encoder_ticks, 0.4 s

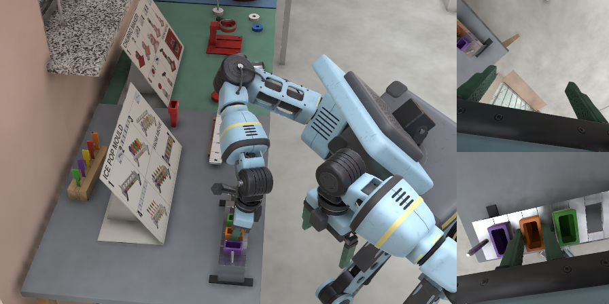R joints -28 135 55 127 89 -73 116, 446 -230 99, 17 -13 -98, -62 -78 0, 28. L joints 156 22 -86 94 -56 104 -103, 426 70 364, 0 0 -100, 0 100 0, 110. Torso joints 345. Base. Camera 1026 578 1316, -41 -61 -68, -84 55 2
1733,3588,2672,3492,3059,1219,3366,28,3824,2303,1073,3114,1412,3233,875,110,345,0,0,2048

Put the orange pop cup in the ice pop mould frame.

1733,3588,2671,3493,3058,1219,3367,43,3824,2303,1073,3113,1412,3233,875,110,345,0,0,2048
